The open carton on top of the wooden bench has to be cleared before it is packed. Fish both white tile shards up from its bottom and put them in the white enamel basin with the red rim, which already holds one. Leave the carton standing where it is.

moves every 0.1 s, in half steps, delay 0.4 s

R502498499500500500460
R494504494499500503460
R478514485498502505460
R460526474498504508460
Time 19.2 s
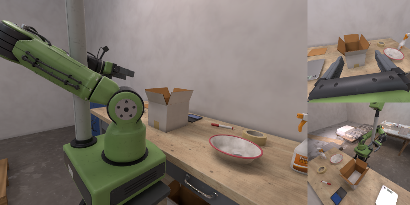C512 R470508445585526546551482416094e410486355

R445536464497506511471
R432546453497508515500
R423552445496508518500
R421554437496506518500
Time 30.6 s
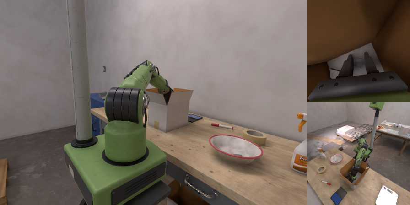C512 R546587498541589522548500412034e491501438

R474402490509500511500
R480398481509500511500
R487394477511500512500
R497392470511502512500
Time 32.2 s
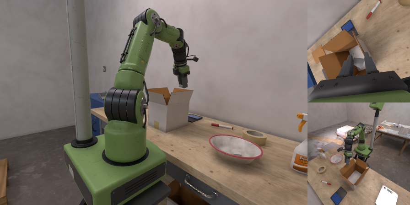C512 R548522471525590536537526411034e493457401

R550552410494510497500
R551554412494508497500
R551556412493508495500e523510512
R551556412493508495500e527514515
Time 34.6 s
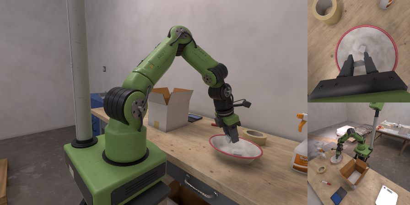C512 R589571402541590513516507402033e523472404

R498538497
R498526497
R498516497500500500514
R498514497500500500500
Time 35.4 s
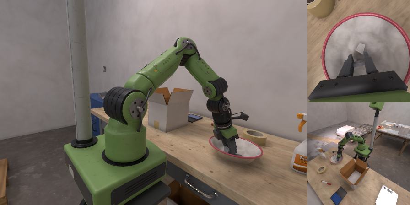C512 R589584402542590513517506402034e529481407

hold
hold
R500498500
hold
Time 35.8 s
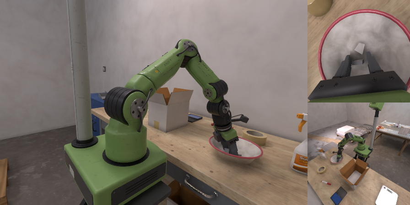C512 R589586402541590512516506402047e530482408

hold
hold
R497478499500500500508
R497456502
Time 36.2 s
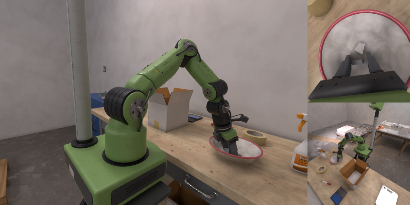C512 R589586402541590513516506402047e530482408

R491436512500498500500
R484426525501496502500
R470420549504492503500e442448496
R460420568505488504500
R454424581505486504500
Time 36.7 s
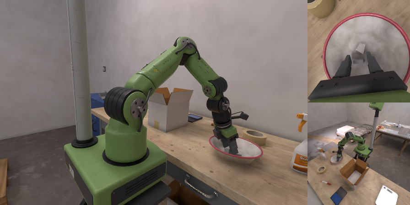C512 R588579403541590513517506402051e526477406

R454426581504484503500
R454424581504484503500
R455424580505484504500
R455424580505484504500
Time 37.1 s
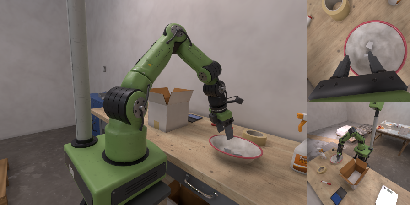C512 R582565414538591517523509403055e513466405

R454426581504482503500
R452426582504482503500
R452426582504484503500
R454428581503484501500
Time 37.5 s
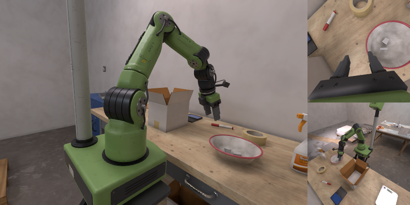C512 R572548433534591525535513407055e502459401

R454434581504484500500
R454442581504484500500
R453450579503484501500
R453462579502484499500
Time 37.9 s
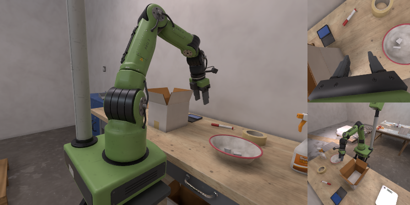C512 R562533450529591530545515412055e496456399

R451472580502484499500
R447490585502482499500
R449512588501480497500
R456546582501480497500
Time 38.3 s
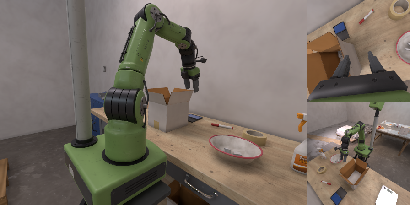C512 R553523465526590534554516417055e494457401

R467576569502482495500
R478594556501482493500
R486602545501484493500
R492606539500484491500
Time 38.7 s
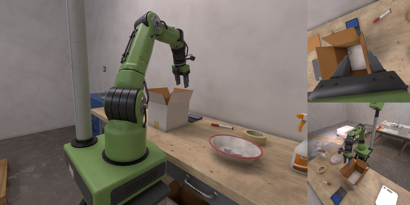C512 R542525486522590538566515426055e494463411

R493608536500486491500
R494606533497486490500
R497604531497488490500
R498594529499490489500
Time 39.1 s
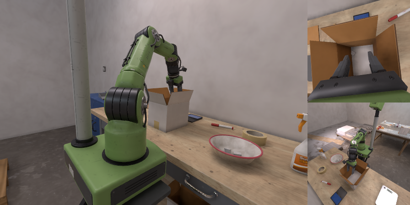C512 R538544496522589540574512433055e493473422

R498582522500492491500
R499564514499494494500
R502550508500496496500
R502534503500498496500
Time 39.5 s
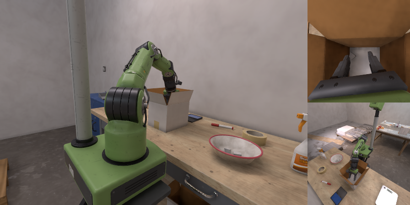C512 R537566503524589539580505440055e492487432

R502520499
R499508498
hold
hold
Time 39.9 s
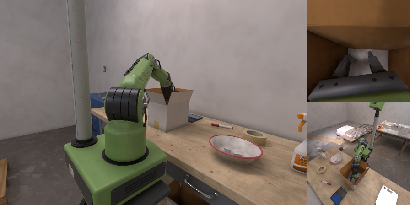C512 R537579507526588540583501444055e492496436

hold
hold
hold
hold
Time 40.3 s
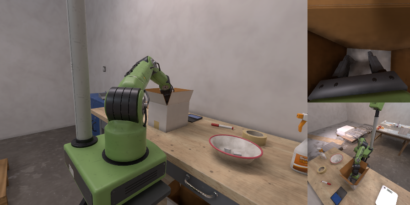C512 R537581507526588539583500444055e492497436

R502496495
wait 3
R502510499501500502500
R503520501
R502522499
R499512498
R500506496
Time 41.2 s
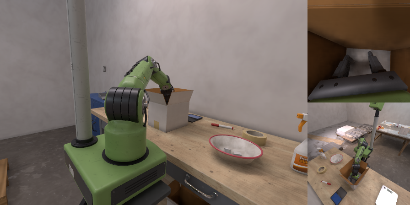C512 R537582507526588540583501444055e492497437

R501506493
R507504487
R511504482
R515504478
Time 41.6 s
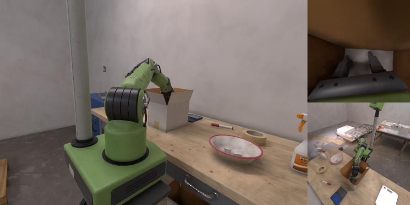C512 R537585507526588540583501444055e493499437

R517504477
R518504479
R516502480
R512496484
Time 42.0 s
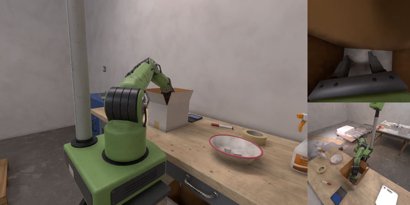C512 R538585506525588541583502444055e494498437

R506484490
R500470496499498498500
R493460499500496500496
R485464502497488502500
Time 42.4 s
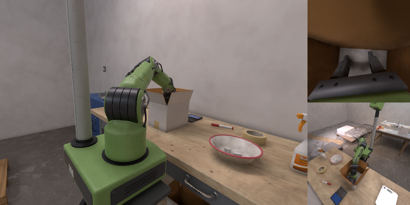C512 R541585503525588541583502444055e495497436

R477476504494482501500
R473494506492478502500
R473510506493478504500
R480516505495482503497
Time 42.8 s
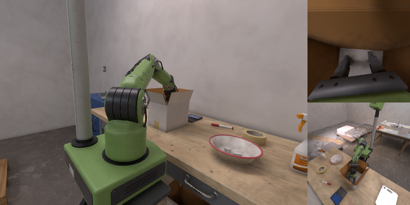C512 R541579503525588540584502445055e494493434

R483514503497486502500
R488510502498490501500
R493506499498494501500
R497500499500496500500
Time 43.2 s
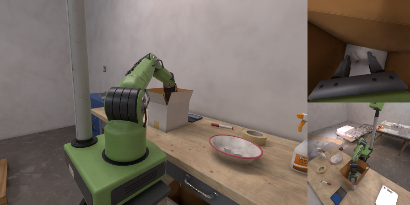C512 R536580504517591539591501459048e496495435

R499498498
hold
hold
hold
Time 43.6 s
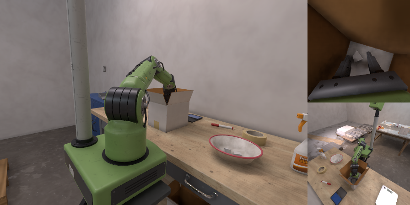C512 R533582505514591538594500465048e496497436

R497512495500498500500
R494524494500496500500
R495526496
R498516497
R499506498
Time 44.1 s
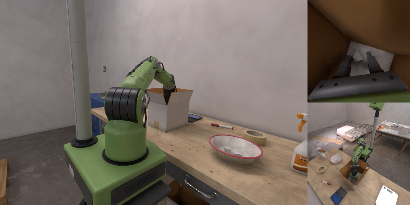C512 R533583505514591538594500466048e496497436

hold
hold
R500498496500500500496
hold
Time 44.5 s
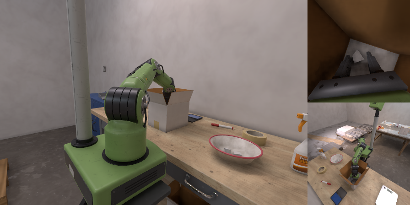C512 R533587505513591538594500467048e496500437

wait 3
R501498497500500500496
hold
R499498498500500500496
hold
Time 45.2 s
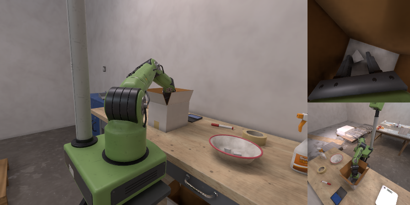C512 R533587505513591538594500467044e496500437

R499498498501500502496
hold
R499498498500500500496
hold
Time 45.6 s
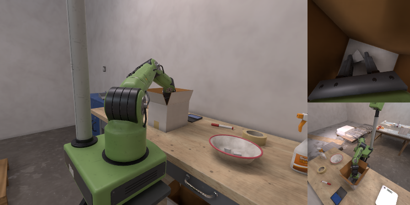C512 R533587505513592538594500467036e496500437

hold
hold
hold
R500480496
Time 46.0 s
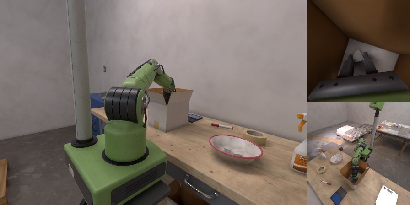C512 R533587505513592538594500467032e496500437

R501458493
R503434485503504501500
R502420476504508503500
R503406469504512503500
R505398463504516503500
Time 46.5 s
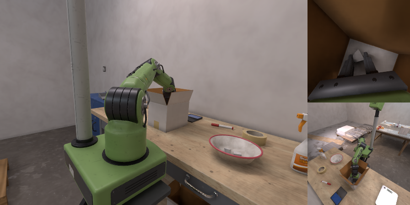C512 R533582505513591538594500467032e496497436

R504392459504518503500
R503390457504516503500
R507390455502516503500
R508392452502518503500
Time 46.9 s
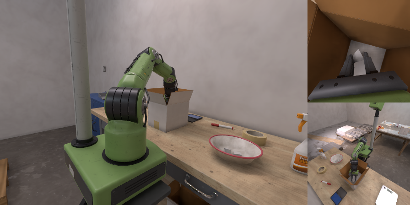C512 R534566499515590540591503459032e493483429

R512394448502518503500
R516398443502518503500
R523404434499520503500
R529416424499520503500
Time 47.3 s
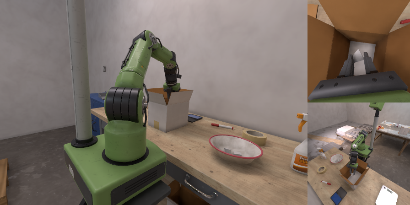C512 R535544491518590540586506449032e490469418

R536442413499520503500
R546470406499522503500
R549498404497520502500
R547518407497518502500
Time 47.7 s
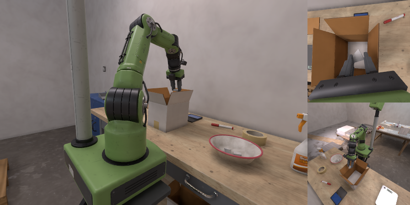C512 R539525478521590538578508438032e489459406

R546532410496518500500
R546542410496516500500
R545548408496518500500
R546554406496518500500
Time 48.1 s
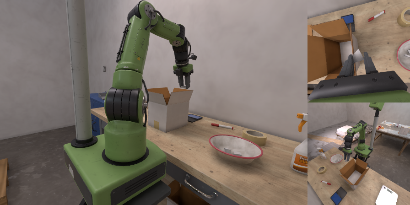C512 R549525457525591533567509426032e489454397

R544556407496518500500
R545556408494518501500e525514516
R545556408493518499500
R544556411493516499500
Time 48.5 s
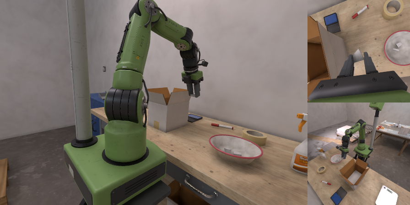C512 R558534441528592528559506419032e491453395

R538552417493516499500
R535548423494514501500
R529544433494512501500
R527538441494510501500
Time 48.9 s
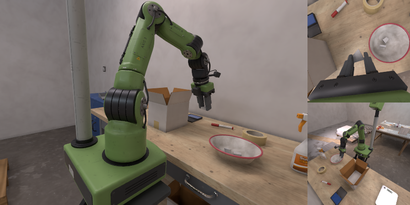C512 R567546423531593520549503413032e498456398

R524536445494510501500e534532529
R524538445494510501500e536546544
R523538446496508500500e540554546
R523536451496508500500e542554538
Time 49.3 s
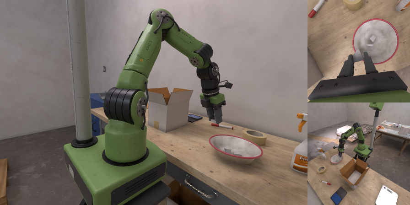C512 R574556409532594513541499409032e506461401

R519536457496506500500e539548529
R514534467496506500500e534542520
R507528480e524530514
R501518490e514520508
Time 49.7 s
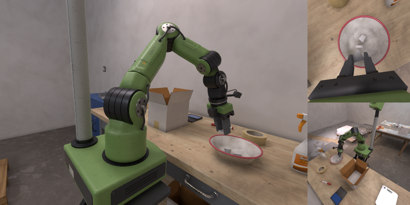C512 R579564399532595507535496406032e514471409

R499508494
hold
hold
hold
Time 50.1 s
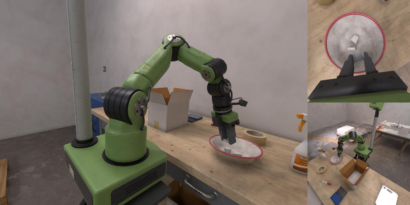C512 R581570394532595505532494406032e519477413

hold
hold
R500498500
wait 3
R498514501499502498500
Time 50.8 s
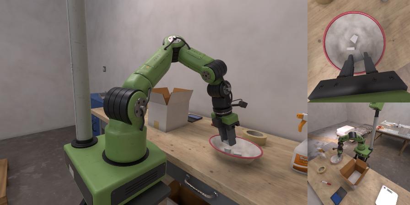C512 R581571394532595505532494406032e520478413

R498530501499504498500
R499546503500504496500
R501550502500504496500
R500548500
R499538498
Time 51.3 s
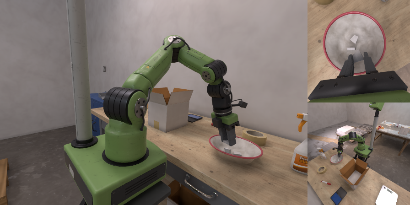C512 R581573395532595504531493405032e520480414

R498526497
R498516497500500500514
hold
hold
